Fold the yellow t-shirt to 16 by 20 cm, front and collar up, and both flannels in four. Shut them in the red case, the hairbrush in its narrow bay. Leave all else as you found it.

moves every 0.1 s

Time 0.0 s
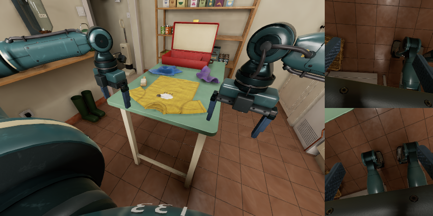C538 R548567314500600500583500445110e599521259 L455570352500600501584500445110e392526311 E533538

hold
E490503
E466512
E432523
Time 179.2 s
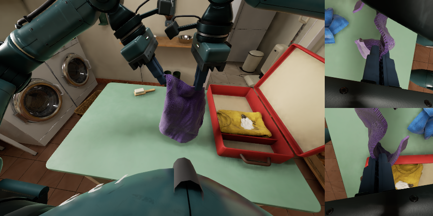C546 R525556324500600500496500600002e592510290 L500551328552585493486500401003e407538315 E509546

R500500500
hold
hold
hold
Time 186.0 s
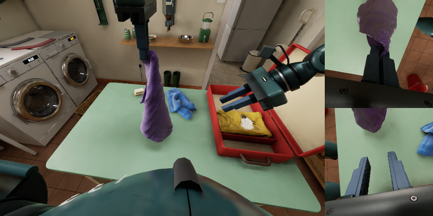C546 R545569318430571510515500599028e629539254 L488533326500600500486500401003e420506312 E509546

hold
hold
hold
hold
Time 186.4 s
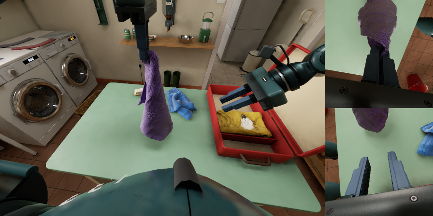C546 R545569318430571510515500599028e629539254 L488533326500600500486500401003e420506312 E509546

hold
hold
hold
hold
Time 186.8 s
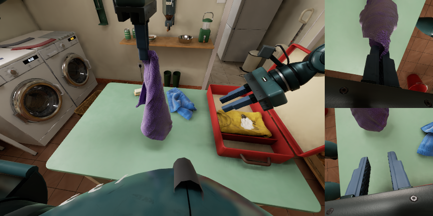C546 R545569318430571510515500599028e629539254 L488533326500600500486500401003e420506312 E509546

hold
L500500501500502500500
L500500501500505500500e500496498
L500500500500507500500e500493496
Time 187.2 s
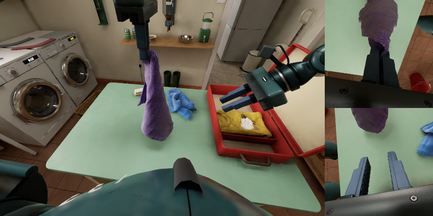C546 R545569318430571510515500599028e629539254 L488534327500600500482500402003e420505311 E509546

L500499499500507500500
L501500500500507500500e500495497
R500500500 L501500500500508500500
L500500500500509500500e500494497
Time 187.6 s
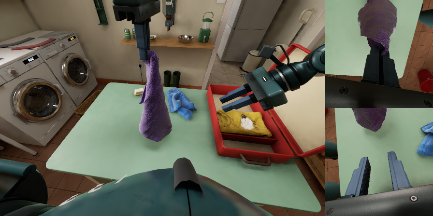C546 R545568318430571510515500599028e629539254 L488533327500600500472500404003e420503310 E509546

L500500500500509500500
L500500500500510500500e499492495
L500500500500511500500e500491494
L501499500500512500500
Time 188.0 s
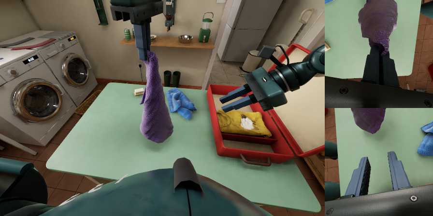C546 R545569318430571510515500599028e629539254 L488533327500600500456500410003e419500308 E509546

L501500500500513500500
L501501500500514500500
L500500500500515500500e501501501
L500500500500516500500
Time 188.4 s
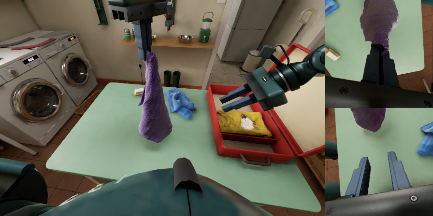C546 R545569318430571510515500599028e629539254 L489533327500600500438500421003e420501309 E509546

L501500500500516500500e501497499
L501500500500517501500e501494497
L501500500500518500500
L501500500499518500500
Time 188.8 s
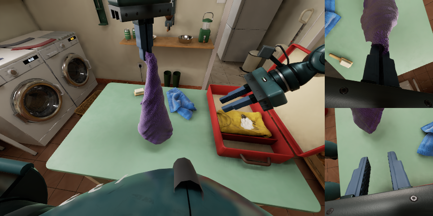C546 R545569318430571510515500599028e629539254 L489534327500600500420500439003e420500309 E509546

L500500501499518500500e501502502
L501500500500519500500
L501500499500520500500e500498498
L500500500500520500500e500495496
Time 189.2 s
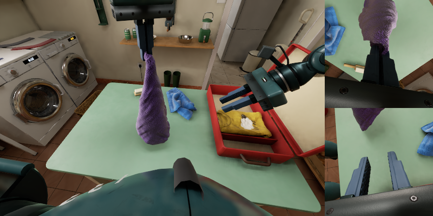C546 R545569318430571510515500599028e629539254 L489534327500600500407499464003e420501309 E509546

L501499500500519500500
L501500500500519500500
L501500500500519500500
L501500500500519500500e501501502
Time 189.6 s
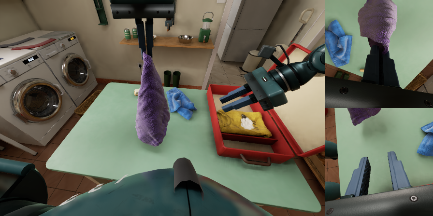C546 R545569318430571510515500599028e629539254 L490533327500600500400500491003e421501309 E509546

L501500500500518500500e500496498
L500500499500517500500e500494496
L500500500499516500500
L501500500499516500500
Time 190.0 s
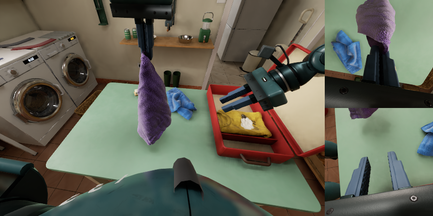C546 R545569318430571510515500599028e629539254 L490534327500600500401500516003e421500309 E509546

L501500500500515500500
L501500500500514500500e501500501
L500500500500513500500
L501500500500513500500
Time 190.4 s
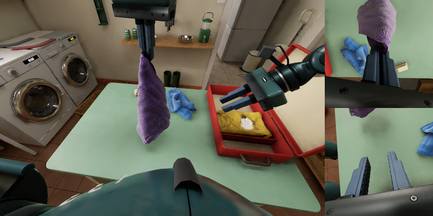C546 R545569318430571510515500599028e629539254 L490534327500600500406500533003e421501309 E509546

L500500500500512500500e500498498
L500500500500511500500
L500499500500509500500e500494496
L501500500500509500500
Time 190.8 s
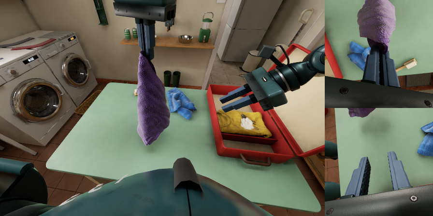C546 R545569318430571510515500599028e629539254 L491533327500600500413500549003e421500309 E509546

L501500500500509500500
L500500500500508500500
L500500500500507500500
L500500500500507500500
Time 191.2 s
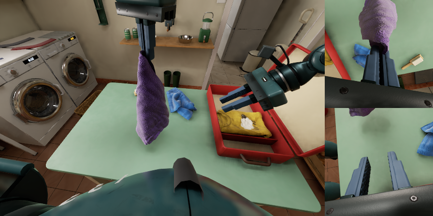C546 R545569318430571510515500599028e629539254 L491534327500600501419500559003e421500309 E509546

L501500500500506500500
L501500500500504500500
hold
hold
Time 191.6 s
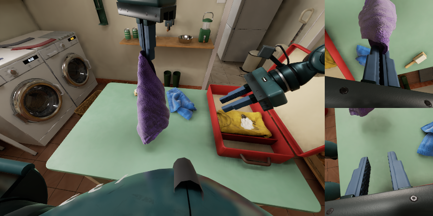C546 R545569318430571510515500599028e629539254 L491534327500600501422500562003e421501309 E509546

hold
hold
hold
hold
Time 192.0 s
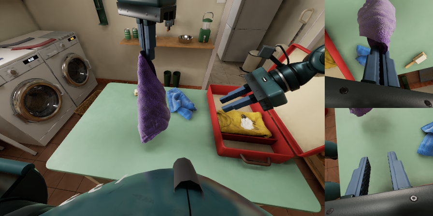C546 R545569318430571510515500599028e629539254 L491534327500600501422500562003e421501309 E509546

hold
hold
hold
hold
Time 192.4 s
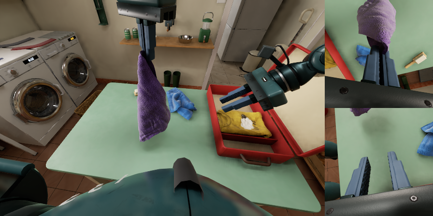C546 R545569318430571510515500599028e629539254 L491534327500600501422500562003e421501309 E509546

hold
hold
R500501499500499501500 L500500498500502500500
R500501499500499502500 L501500495500505500500
